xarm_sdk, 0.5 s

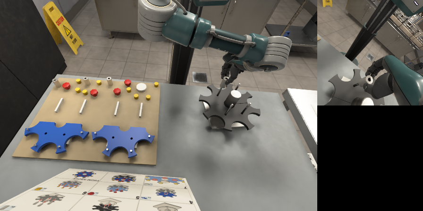R 408 7 175, -1 0 -100, -99 15 1, 15, tips 16 31 124, 23 62 125, 6 60 125, -10 43 56, -22 42 51. Base. Camera 808 -357 611, -58 13 -81, 17 98 4
arm.set_servo_cartesian([408.2, 7.1, 175.4, 179.2, -0.2, -98.8])
arm.set_gripper_position(131)
arm.move_thumb(15.5, 31.3, 123.8)
arm.move_index(23.2, 62.0, 125.1)
arm.move_middle(6.2, 60.2, 125.1)
arm.move_ring(-10.0, 43.0, 55.9)
arm.move_little(-21.9, 42.0, 50.7)
base.move(0.0, 0.0, 0.0)

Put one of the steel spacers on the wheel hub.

arm.set_servo_cartesian([408.1, 6.5, 167.2, 179.3, -0.2, -98.8])
arm.set_gripper_position(1)
arm.move_thumb(15.9, 49.3, 117.8)
arm.move_index(21.4, 51.0, 121.2)
arm.move_middle(5.9, 51.1, 121.1)
arm.move_ring(-10.3, 42.4, 56.1)
arm.move_little(-21.4, 41.6, 51.0)
base.move(0.0, 0.1, 0.0)
